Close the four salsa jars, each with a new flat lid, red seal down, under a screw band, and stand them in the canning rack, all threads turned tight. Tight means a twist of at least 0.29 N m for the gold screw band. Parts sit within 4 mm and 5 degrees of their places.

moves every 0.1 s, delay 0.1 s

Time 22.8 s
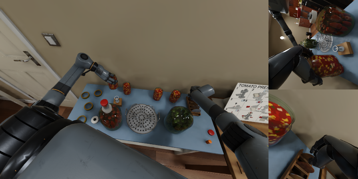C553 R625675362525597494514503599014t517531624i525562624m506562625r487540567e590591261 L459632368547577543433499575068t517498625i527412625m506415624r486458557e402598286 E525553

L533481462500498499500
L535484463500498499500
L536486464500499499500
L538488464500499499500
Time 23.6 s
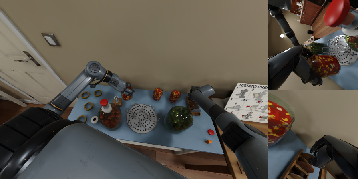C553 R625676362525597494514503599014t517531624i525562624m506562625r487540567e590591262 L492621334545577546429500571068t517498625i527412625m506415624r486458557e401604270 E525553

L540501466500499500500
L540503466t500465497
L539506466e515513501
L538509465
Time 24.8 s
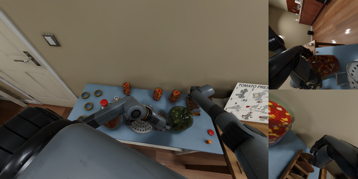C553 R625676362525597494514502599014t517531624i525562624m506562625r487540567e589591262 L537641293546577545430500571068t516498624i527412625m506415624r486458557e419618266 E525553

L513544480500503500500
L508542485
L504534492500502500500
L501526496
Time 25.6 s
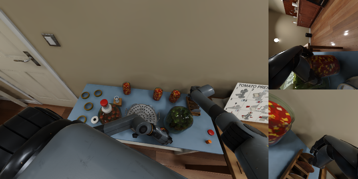C553 R625676362525597494514502599014t517531624i525562624m506562625r487540567e589591262 L544669284547577543433500574068t516498624i527412625m506415624r486458557e424620262 E525553

L499503499
hold
hold
L499501499
L500498499500500500500
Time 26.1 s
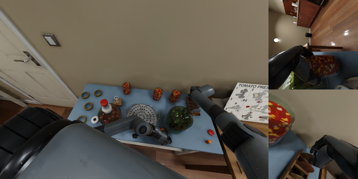C553 R625676362525597494514502599014t517531624i525562624m506562625r487540567e589591262 L544672284548577543433500574068t515498624i527412625m506415624r486458557e424620262 E525553

hold
Lt504465498i499518499m500517497
hold
L499498499
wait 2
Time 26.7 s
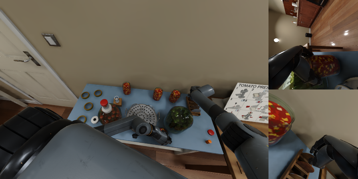C553 R625676362525597494514502599014t517531624i525562624m506562625r487540567e590591262 L544671284548577543433500574068t516498624i527412625m506415624r486458557e424620262 E525553

hold
Rt500504500i500498500m500497500 L500502500t502475500i499513500m500512498
Rt500505500i500496500m500495500 L500503500t500493501i500504500m500504500
Rt500505500m500495500 Lt500501500i500499500m500499500
Rt500505500i500496500m500495500 Li500498500
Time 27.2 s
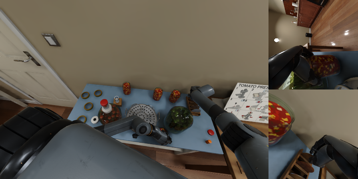C553 R625676362525597494514502599007t517535624i525560624m506559625r487540567e590591262 L544672284548576543433501574071t516500624i527412625m506415625r486458557e425620262 E525553

Rt500504500i500496500m500495500 Lt500501500i500498500m500498500
Rt500505500i500496500m500495500 L499500499t501501501i500498500m500498500
Rt500500499i500495500m500499500 L494491495t501505500i501492500m500491500r500501502
R500498500t500502499i500498500m500498499 L489480491t502507498i501491500m500487500r500501505
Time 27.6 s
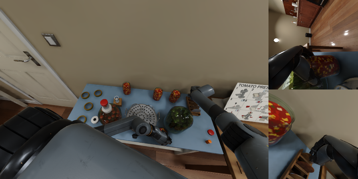C553 R625675362525597494514502599000t517538624i524555625m506554625r487540567e590591262 L544672283548577543433500574077t516504624i528409625m506412625r486458557e424620262 E525553

R500490500t502515495i500495498m500493496r500500499 L486473488m500490500r500502506
R500480500t504528488i499489495m500487493r500500497 L484470487500499500500t500503499r500501506
R500470500t505536481i499484492m500483490 L483468489498495501500t500499501r500501505
R500464500t505533482r500500497 L482466495495491502500t500497501
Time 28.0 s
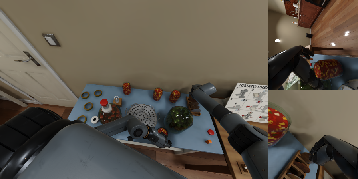C553 R625670362525597494514502599000t517540623i524555625m506553624r487540565e594589259 L537659278547577543432501573093t517510623i528400625m506400625r487460564e418618257 E525553

R499462501499498499500i499483492r500500497 L478462509494489501500r500500502
R497461501499496496500t505532483r500500497 L473459524494489500500e484490496
R488457500498491490500r500500497 L471461535494490500500
R479454497497486484500e520481488 L471465541494491499500
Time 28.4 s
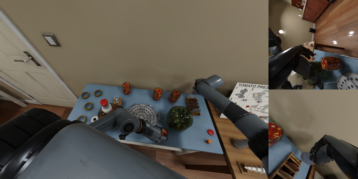C553 R624652362530595495509503600000t517541623i524555624m506553624r487540561e603584254 L526642284539581543421506561090t517507624i528400625m506400625r487460567e411614251 E525553

R471458492497482479500r500501497e518481488 L471469544494491498500
R466465486497480477500 L470472547493490498500
R464473482498480478500 L470476548491488498500
R463477480499480478500i499482491r500501499 L468480550489486498500
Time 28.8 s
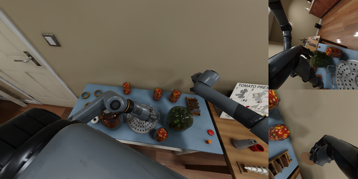C553 R612634358559581504483507598000t517541623i524555624m506553624r487541558e611577248 L513629303536585539414514548089t517506624i528400625m506400625r487460567e406610255 E525553

R464481476500480478500 L466485551488484498500
R465484473501480478500 L463489550486482499500
R466488471502480478500e510493484 L460495546485479499500
R467489469503479478500 L457500544484476499500
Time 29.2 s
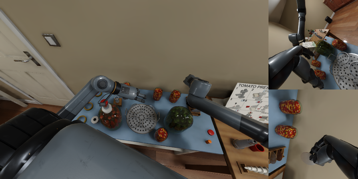C553 R597625348578557527458516589000t517541623i524555624m506553624r487542557e616574241 L497624324529591529405523522090t517506624i528400625m506400625r487460567e404609259 E525553

R469491467503479478500 L456506538484475500500
R471494465503480477500 L454511532484475501500e497497495
R472496463503481477500 L451517526485474502500
R473498463503481477500 L450521520486473502500
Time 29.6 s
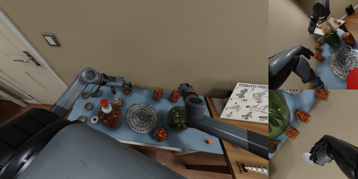C553 R584620334580527554440529574000t517541623i524555624m506553624r487542557e620572232 L477627339520597515405523479090t517506624i528400625m506400625r487460567e402607259 E525553

R474500462502481476500e505496484 L448525513487473503500
R475503461501481476500e504495486 L448527508489474503500
R475506461501482475500e504497487 L447529502491475504500
R476509461500482475500 L448530497492477504500
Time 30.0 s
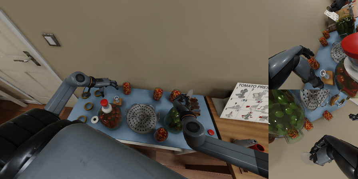C553 R572618318566499576435550557000t517541623i524555624m506553624r487542557e622570225 L454638344513599503421512440090t517506624i528400625m506400625r487460567e400605251 E525553

R477512460498482475500 L448531492494478504500
R478515459497482475500 L448531489496479504500
R478518460495483475500e501500493 L449531485497480504500
R479521462493483476500 L451530482498482504500
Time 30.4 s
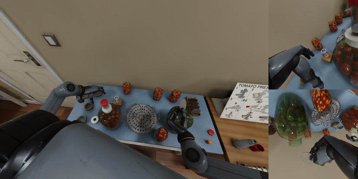C553 R561623301539482590445574539000t517541623i524555624m506553624r487542557e623570219 L430651340508600498445502417090t517506624i528400625m506400625r487460567e400603238 E525553

R479525464491483476500 L452529479499483504500
R480528465490484477500 L453528477500483504500
R480530466488483478500e498507502 L453528473500483503500
R481532467487483479500e496510501 L454527470501484503500
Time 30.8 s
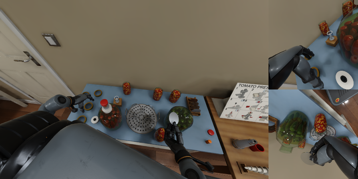C553 R550634285509486599468594516000t517541623i524555624m506553624r487542557e623571217 L409664330503600498469499405090t517506624i528400625m506400625r487460567e404601226 E525553

R483533470487484480500e496513495 L458525469501485503500
R486532474487486483500e496514492 L464521470501487502500
R490526479491488487500e496512491 L473515475501489501500
R493518485495491491500e498508494 L482510483500493501500
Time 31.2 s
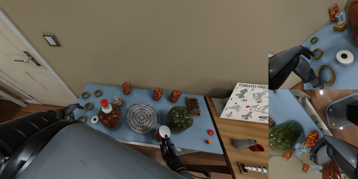C553 R543649273485506599495600493000t517541623i524555624m506553624r487542557e621576216 L391674317501600500490500401090t517506624i528400625m506400625r487460567e411600216 E525553

R497510492497495495500 L491505491500496501500
L497502498
hold
hold
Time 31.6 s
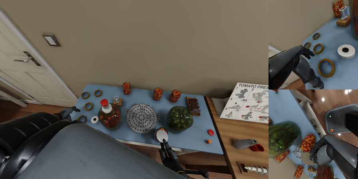C553 R541653269479511597502599490000t517541623i524555624m506553624r487542557e620579214 L387676314500600500496500400090t517506624i528400625m506400625r487460567e413600213 E525553

R507508504499500497500 L507508499
R514516506498500494500 L514517499
R513517506497500494500 L514521500
R510515506498500496500 L511522500
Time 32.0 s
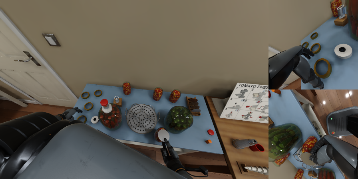C553 R545658272480514597509599487000t517541623i524555624m506553624r487542557e620579215 L391682314500600500495500400090t517506624i528400625m506400625r487460567e416603214 E525553

R505513504499500497500 L507521499e501504505
R501509502 L503516500e494500505
R500505500 L500509499e494499503
Le498500501
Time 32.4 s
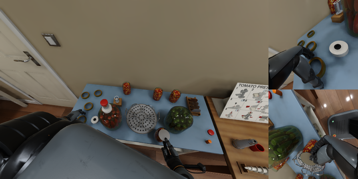C553 R547662273480516597512598486000t517541623i524555624m506553624r487542557e619581217 L394689313500600500495500400090t517506624i528400625m506400625r487460567e416603215 E525553

hold
hold
hold
Rt504524489i499486494m500487493r500501499
Rt501509497i500495498m500495498r500500499
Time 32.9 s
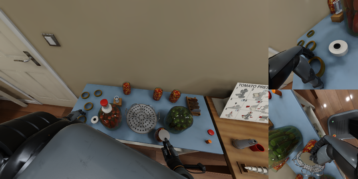C553 R547662273480516597511598486000t517541623i524555624m506553624r487542557e619581217 L393689313500600500495500400090t517506624i528400625m506400625r487460567e415603216 E525553

Rt500499500i500501500m500501500r500499500 L500500500
Rt500499500i500501500m500501500r500499501
Rt500499500i500502500m500502500
Rt500498500i500502500m500502500
